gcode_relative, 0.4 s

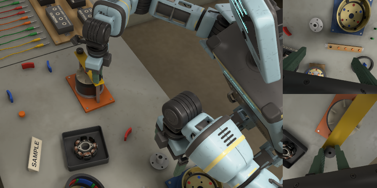R 556 -285 156, 0 0 -100, -61 -80 0, 25. L 486 112 218, 1 -1 -100, 0 100 -1, 110. Base. Camera 810 479 1029, -32 -56 -76, -91 40 9

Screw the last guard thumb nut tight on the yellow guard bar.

T1 G91 G1 X-0.1 Y-0.1 Z-0.5 A0.4 B-0.4 C-49.3 S9.9
